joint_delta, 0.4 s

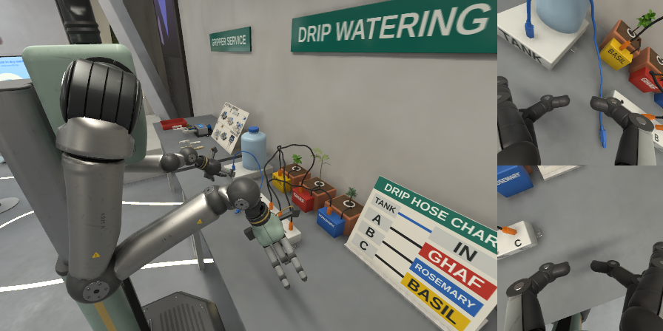R joints -22 9 -2 134 42 -85 71, 399 -331 938, 43 -14 -89, -29 -96 0, 28, tips 0 -23 129, 23 103 129, 0 22 131, -23 101 131. L joints -27 11 -26 125 40 -44 109, 442 190 909, 75 9 -65, 40 -85 35, 28, tips 0 24 129, 23 -102 129, 0 -22 130, -23 -102 129. Torso joints 861. Base. Camera 115 -714 1452, 38 80 -46, 90 -44 -3

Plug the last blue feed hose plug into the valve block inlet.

R500500500499500500499501t500499500i500500500m500500500r500503497 L553416628508169205664499t500500499i500499499m500499500r500501500 B500500500
